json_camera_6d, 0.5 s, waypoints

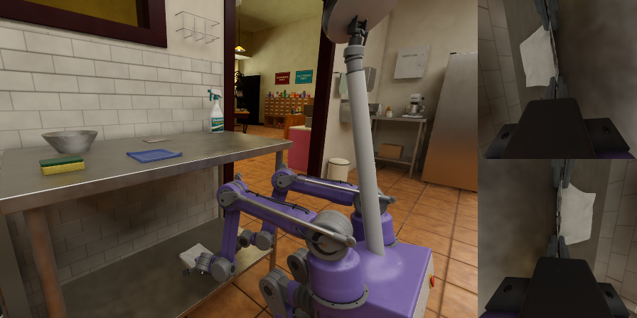R -129 539 1240, -69 57 44, -48 -82 31, 4. L -207 558 1161, -28 47 84, 48 82 -31, 5. Camera 1102, 2 -97 -25
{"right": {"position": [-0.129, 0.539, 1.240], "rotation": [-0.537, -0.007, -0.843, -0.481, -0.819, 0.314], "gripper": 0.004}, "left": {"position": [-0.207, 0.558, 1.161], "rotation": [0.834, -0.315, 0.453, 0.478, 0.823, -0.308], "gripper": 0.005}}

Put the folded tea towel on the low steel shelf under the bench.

{"right": {"position": [-0.124, 0.538, 1.236], "rotation": [-0.538, -0.009, -0.843, -0.483, -0.816, 0.317], "gripper": 0.016}, "left": {"position": [-0.203, 0.557, 1.157], "rotation": [0.832, -0.316, 0.455, 0.483, 0.816, -0.318], "gripper": 0.016}}
